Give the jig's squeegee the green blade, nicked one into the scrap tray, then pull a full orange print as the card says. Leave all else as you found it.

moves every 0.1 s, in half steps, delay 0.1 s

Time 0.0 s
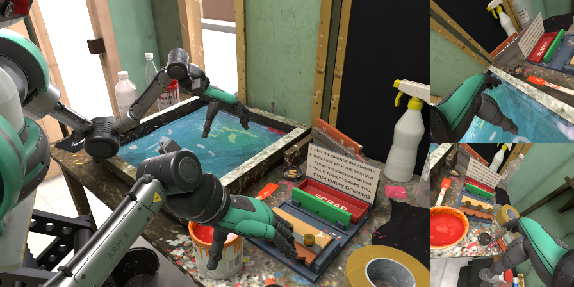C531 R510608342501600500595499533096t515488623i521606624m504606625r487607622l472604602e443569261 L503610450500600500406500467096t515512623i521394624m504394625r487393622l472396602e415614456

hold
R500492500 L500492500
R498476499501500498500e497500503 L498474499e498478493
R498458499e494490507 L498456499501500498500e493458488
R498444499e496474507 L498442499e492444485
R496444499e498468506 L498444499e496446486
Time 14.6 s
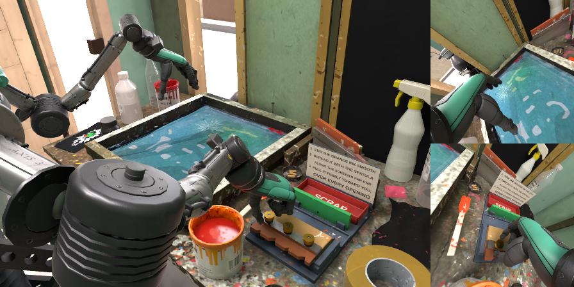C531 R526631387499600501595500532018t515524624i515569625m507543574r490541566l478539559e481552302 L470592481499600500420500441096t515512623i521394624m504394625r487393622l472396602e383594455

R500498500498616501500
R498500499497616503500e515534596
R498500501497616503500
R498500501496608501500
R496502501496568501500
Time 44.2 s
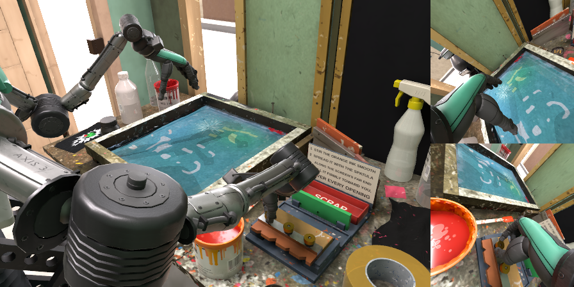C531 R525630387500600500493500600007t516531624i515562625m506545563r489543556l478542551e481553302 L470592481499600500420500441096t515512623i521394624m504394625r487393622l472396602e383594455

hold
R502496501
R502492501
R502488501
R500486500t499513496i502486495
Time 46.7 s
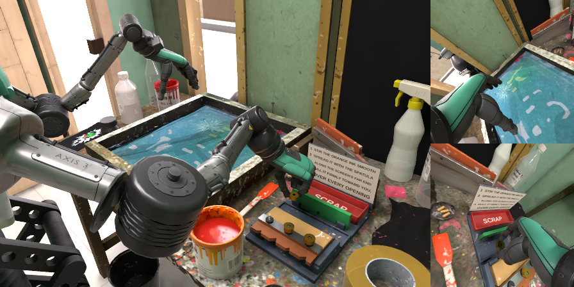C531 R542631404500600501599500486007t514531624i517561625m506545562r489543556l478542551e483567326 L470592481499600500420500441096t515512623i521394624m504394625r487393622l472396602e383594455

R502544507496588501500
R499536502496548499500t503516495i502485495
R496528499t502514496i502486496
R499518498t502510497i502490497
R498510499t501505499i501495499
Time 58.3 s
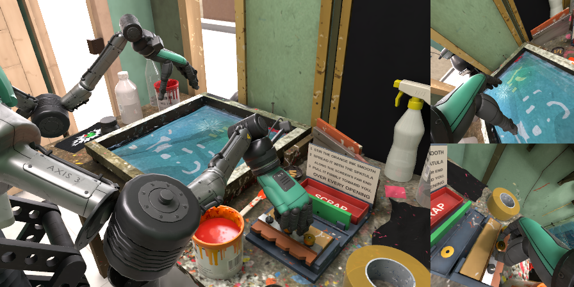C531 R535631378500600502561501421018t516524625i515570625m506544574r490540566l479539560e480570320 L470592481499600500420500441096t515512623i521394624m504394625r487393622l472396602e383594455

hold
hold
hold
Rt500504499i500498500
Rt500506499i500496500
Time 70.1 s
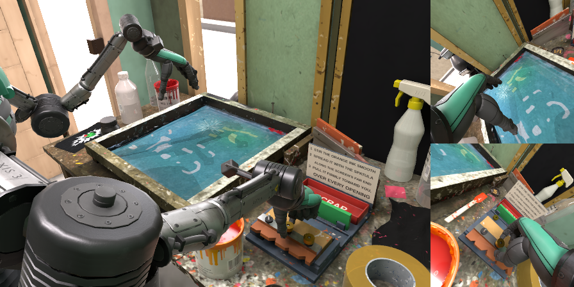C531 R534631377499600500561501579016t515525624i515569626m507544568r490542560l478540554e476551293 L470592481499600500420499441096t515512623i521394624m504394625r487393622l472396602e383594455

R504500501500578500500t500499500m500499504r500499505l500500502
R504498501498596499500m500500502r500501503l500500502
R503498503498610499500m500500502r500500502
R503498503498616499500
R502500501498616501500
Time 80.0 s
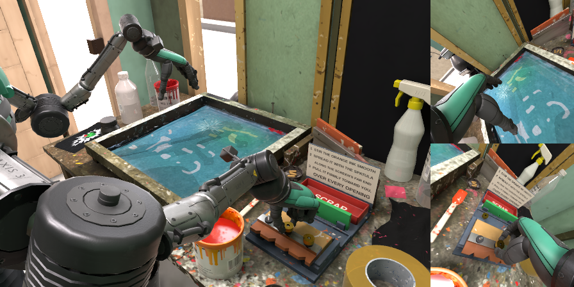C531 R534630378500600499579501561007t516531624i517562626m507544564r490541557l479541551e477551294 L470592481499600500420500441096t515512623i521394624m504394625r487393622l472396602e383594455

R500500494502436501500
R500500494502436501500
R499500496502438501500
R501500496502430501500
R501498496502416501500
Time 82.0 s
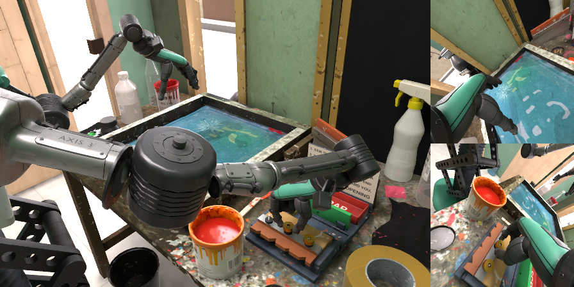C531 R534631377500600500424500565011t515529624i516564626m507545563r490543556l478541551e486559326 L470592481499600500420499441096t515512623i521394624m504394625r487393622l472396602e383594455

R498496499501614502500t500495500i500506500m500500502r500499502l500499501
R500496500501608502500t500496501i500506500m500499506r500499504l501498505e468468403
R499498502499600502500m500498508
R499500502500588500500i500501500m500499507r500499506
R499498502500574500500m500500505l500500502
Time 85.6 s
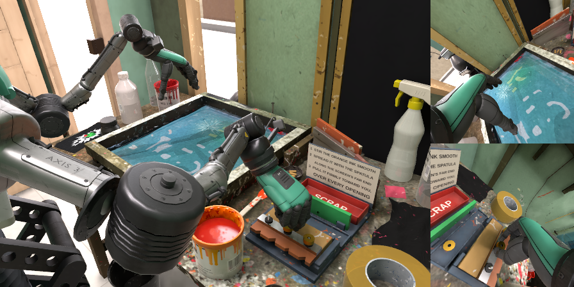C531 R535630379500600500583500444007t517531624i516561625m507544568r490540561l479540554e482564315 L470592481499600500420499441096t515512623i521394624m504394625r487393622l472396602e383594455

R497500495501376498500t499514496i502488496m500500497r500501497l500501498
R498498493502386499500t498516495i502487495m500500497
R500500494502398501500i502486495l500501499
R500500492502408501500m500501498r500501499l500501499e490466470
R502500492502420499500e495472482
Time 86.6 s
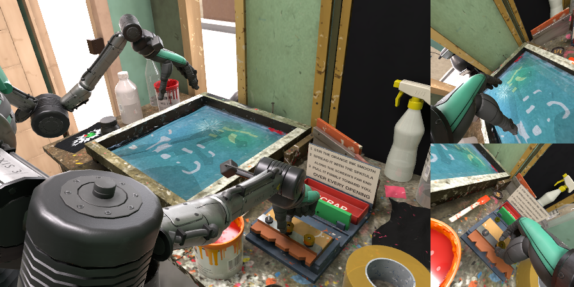C531 R533630378499600500546500589005t516533624i515561625m507545563r490542556l478542551e477550294 L470592481500600500420500441096t515512623i521394624m504394625r487393622l472396602e383594455

R506498495502434499500
R505498497502456499500t499513496r500501500
R505498497502482501500
hold
Rt498512496i502486495
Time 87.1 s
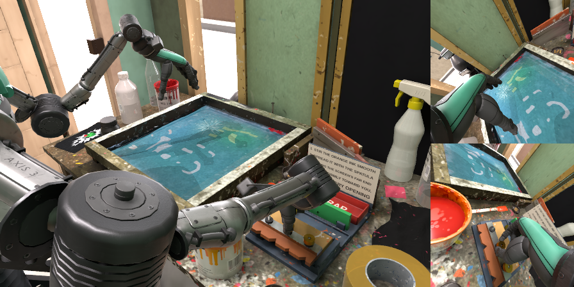C531 R533630377499600501503499600005t516533624i515561625m507545563r490543556l478542551e479553299 L470592481500600500420500441096t515512623i521394624m504394625r487393622l472396602e383594455

hold
R505496497t498511497i502487496
R505492497t499512496i502486495
R507488498
R506486500
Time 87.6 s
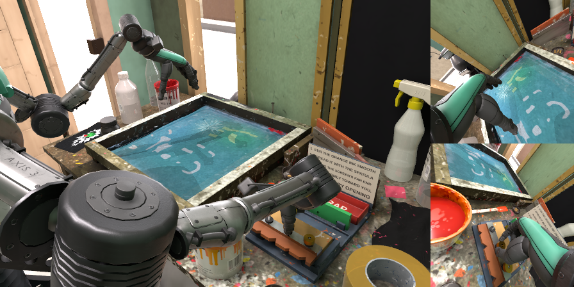C531 R533629377499600501503499600006t515532624i515561625m507545563r490543556l478542551e479553299 L470592481500600500420500441096t515512623i521394624m504394625r487393622l472396602e383594455

R502484499
R501482498t501513496
Rt503514495i503486495
R500494500t503515495
Ri502485495
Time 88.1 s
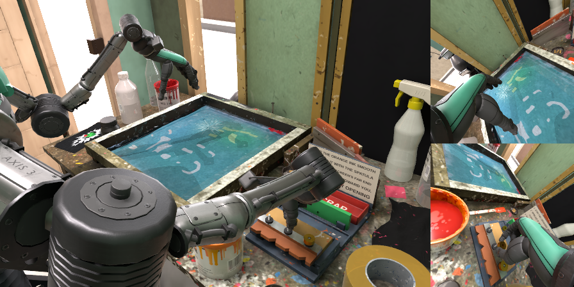C531 R534626377499600501504499600005t513533623i516560625m507545563r490543556l478542551e479552298 L470592481499600500420500441096t515512623i521394624m504394625r487393622l472396602e383594455

Rt503514496
hold
hold
Rt503512496i502488496
Rt503510497i501491497
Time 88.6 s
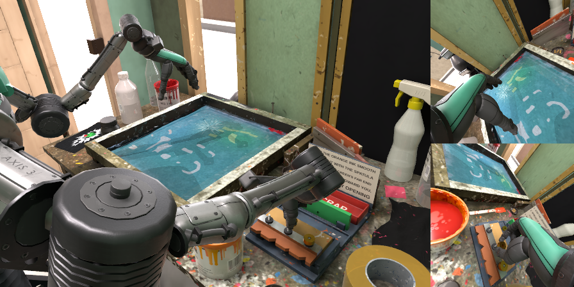C531 R534626377499600501504499600005t513533624i516560625m507545562r490543556l478542551e479552298 L470592481499600500420499441096t515512623i521394624m504394625r487393622l472396602e383594455

R499500502498504499500t503508498i501493498
R505498506498528499500t502508498
R510496509498556499500
R513496512498572499500
R517496522500576500500
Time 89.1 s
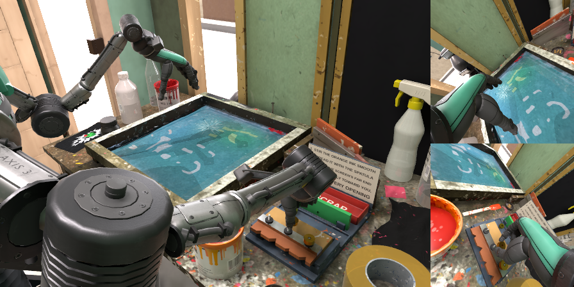C531 R535626378500600500523500597006t515532624i516561625m507545562r490543556l478542551e478551296 L470592481499600500420499441096t515512623i521394624m504394625r487393622l472396602e383594455

R524496530499576502500t501508498i501493498
R530498538499574502500e510532530
R539502545498586499500e512554550
R548508550498602499500
R548516550498612499500t501507498i501494498
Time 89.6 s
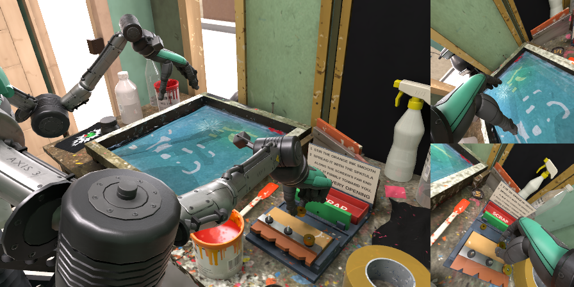C531 R542625386498600500580501560006t515532624i516561625m507545562r490543556l478542551e480555301 L470592481499600500420499441096t515512623i521394624m504394625r487393622l472396602e383594455

R539530543498616499500t501506498
R526544531496616499500
R515554519496616499500t501508498i501492498
R505554510496592501500t502514496i502487496e488524624
R498546506498558501500t502515495i502485495
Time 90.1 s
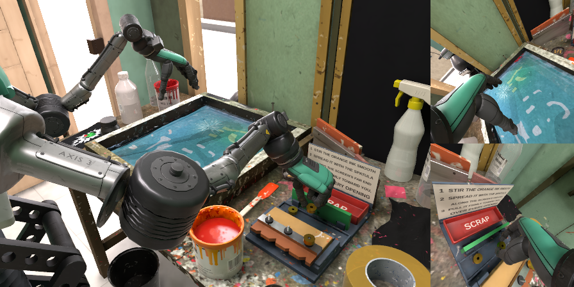C531 R551634396500600501593501464006t515532624i516561625m507545562r490543556l478542551e483569333 L470592481499600500420500441096t515512623i521394624m504394625r487393622l472396602e383594455

R498534501498528499500t502513496i502487496
R498522499t502511497i502488497
R499510498t501510497i501490497
Rt501508498i501491497
Rt501505499i501494498
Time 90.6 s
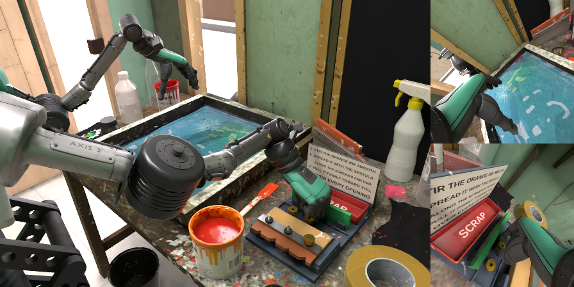C531 R551642397500600501580500441005t516533624i515560625m507545562r490543556l478542551e481571345 L470592481499600500420500441096t515512623i521394624m504394625r487393622l472396602e383594455

R500500500t500504499i500496499m499500501l500500501
Rt500503499i500498499m499500502r500499502l501499502
Rt500502500i500499500m500499504r500499503l501499503
R500500500t500501500m500499504r500499504l501499503
R500504500t501503499i501496499m500499504r500499503
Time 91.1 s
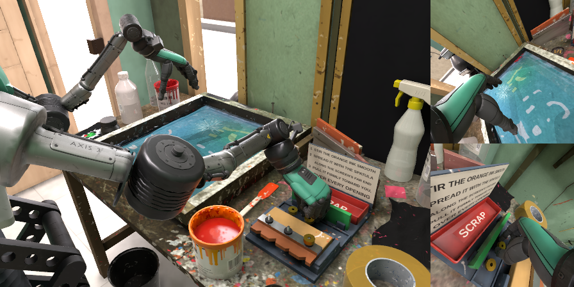C531 R551642397500600500580500441006t515532624i515562625m506544565r490542558l479541553e481571346 L470592481499600500420499441096t515512623i521394624m504394625r487393622l472396602e383594455

R498506499t500503499
R498506499l500500501
R500504500m500500501
R500500500t500507499i500494499
Rt501509498i501493498m500501498r500500498l500500499
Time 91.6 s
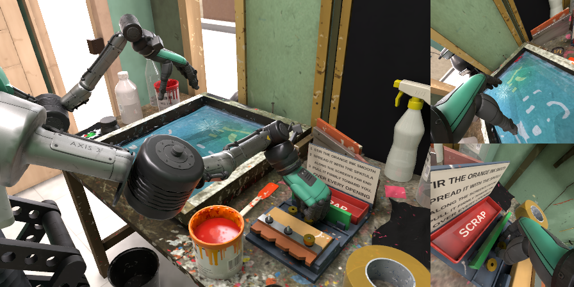C531 R551643396500600500580500441005t515531624i516561625m506543568r490541561l478540555e480571346 L470592481500600500420500441096t515512623i521394624m504394625r487393622l472396602e383594455

Rm500500497l500501498
Rm500500497r500501497
Rm500501497l501501498
hold
Rt500507498r500501499l500500499
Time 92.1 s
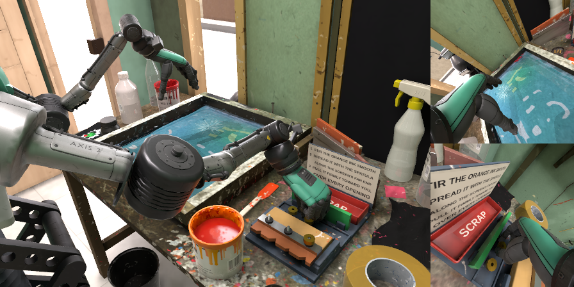C531 R551643397500600500580500441005t516533624i516560625m507544565r490542558l478541553e480571346 L470592481499600500420500441096t515512623i521394624m504394625r487393622l472396602e383594455

R501498498t500503499i500497499m500499500r500500499
Rt500499500i500501500m500499501r500500501l500500501
R500498500t500499500i500501500l500500501
R500496500t500499500i500502500r500500501
R500490500t500498500i500502500
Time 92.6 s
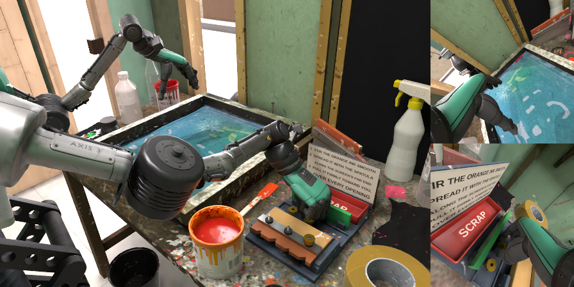C531 R551643396500600500580500441007t515531624i516562625m507544565r490542558l478541553e480571346 L470592481499600500420499441096t515512623i521394624m504394625r487393622l472396602e383594455

R500484500t500496500i500504500
R499470498500504500500t500494500i499506500m500500504r500500502l500500502
R495450494499506502500t500495500m500500505r500500503l501497503
R488438484499516502500i499504500m500500503r500498505l501498503
R479436467500528500500m500500502l500500502
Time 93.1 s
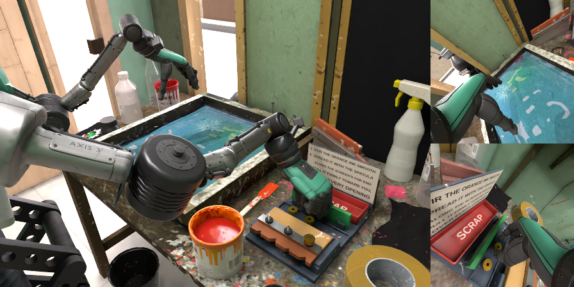C531 R551636396500600500579500439015t515525624i515568625m507544568r490542560l478541555e482570344 L470592481499600500420499441096t515512623i521394624m504394625r487393622l472396602e383594455

R475450445500538500500m500500502r500498503l500500502
R475466424498540501500r500500502
R478480412498540501500m500500502r500500502l500500502
R483490409499540502500m500500502l501500502e500496444
R487496423499540502500m500500502e499494460
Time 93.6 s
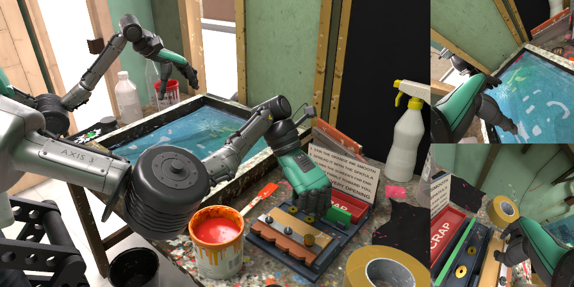C531 R545625381500600500557500418018t515524624i515570625m507544571r490540565l478539558e483568332 L470592481499600500420499441096t515512623i521394624m504394625r487393622l472396602e383594455

R491500445499540502500m500500502
R495500474499528502500
R498500491
hold
hold
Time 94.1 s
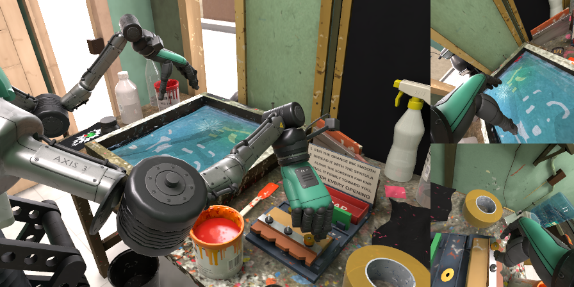C531 R543624369500600501533501406018t515524624i515570625m507543573r490540566l479539559e483568326 L470592481499600500420499441096t515512623i521394624m504394625r487393622l472396602e383594455

hold
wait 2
R500508500
R500518500
R498528499
R498530499
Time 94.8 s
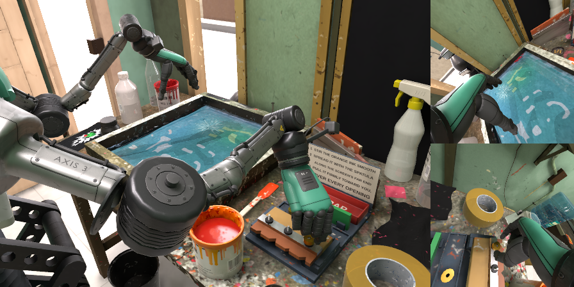C531 R543627369500600500533501406018t515524624i515570625m507543574r490540566l479539559e482568327 L470592481499600500420500441096t515512623i521394624m504394625r487393622l472396602e383594455

R500524500
R500512500
R500504500
hold
hold
Rt500502500i500497500
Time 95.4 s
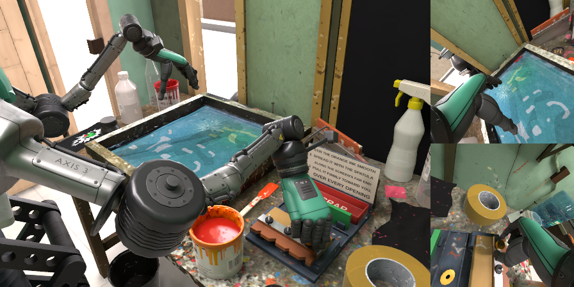C531 R543631369500600500533500406018t515524624i515570625m507543574r490540566l479539559e482570328 L470592481499600500420500441096t515512623i521394624m504394625r487393622l472396602e383594455

Rt500504500i500495500
Rt500504500i500495500
Rt500504500i500495500
Rt500504500i500496500
Rt500501500
Rt500507498i501492498m500500499r500500498l500500499
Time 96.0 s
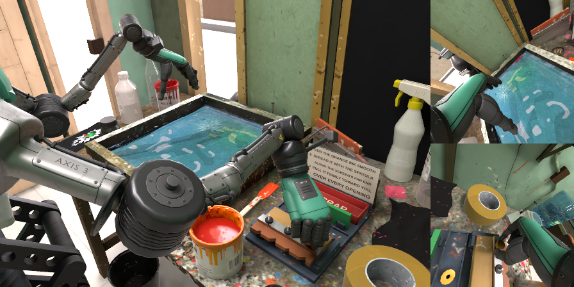C531 R543631369500600500533500406009t515529624i515564626m507543574r490540566l479539559e482570328 L470592481499600500420500441096t515512623i521394624m504394625r487393622l472396602e383594455

Rt501513496i502487495m500500497r500500497l500500497
R500500500500494500500t502516495i503484494
R500500500500456500500m500500497r500500497l501500497
R500498500501414498500t501516495m500500497r500500497
R499498498502390499500m500500497r500500497l501501498e489468395
R499498498502386499500i502485495m500500497r500500497l500500498
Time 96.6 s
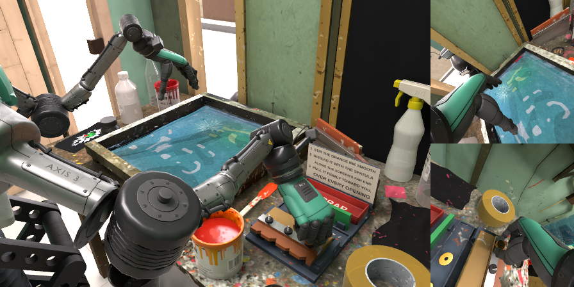C531 R544631369500600500568500426007t516531624i516562625m507544569r490540561l479540555e481569320 L470592481499600500420499441096t515512623i521394624m504394625r487393622l472396602e383594455

R499498498502386499500
R499498498502386499500m500500497r500501497l500500498
R497498497502388499500
R497500497502392501500m500500497l500501498
R499500498502406501500e491458466
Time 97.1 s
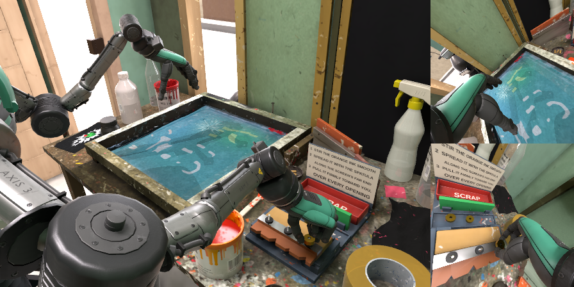C531 R543631369499600499598501519006t516532624i515562625m507544565r490541558l479540552e476558296 L470592481499600500420499441096t515512623i521394624m504394625r487393622l472396602e383594455

R499500496504422499500m500501498r499501499l500501499
R499500496504430501500
R499500496502434501500
R499500496502434501500t499514496r500502499l500501500
R499500498502434501500
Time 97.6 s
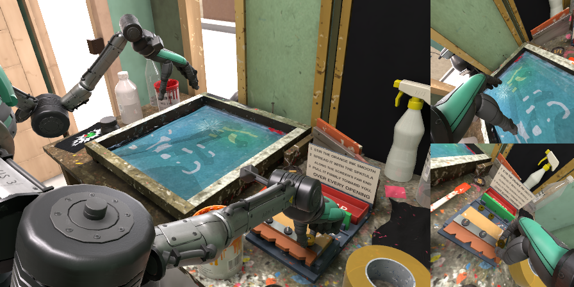C531 R543631368500600499564501577007t516532624i515563625m507545563r490542557l478541551e475552292 L470592481499600500420499441096t515512623i521394624m504394625r487393622l472396602e383594455

R499500498502432501500
R501500498502424499500
R501500498502412499500
R501500498502400501500i503482494
R501500498502392501500e541524614
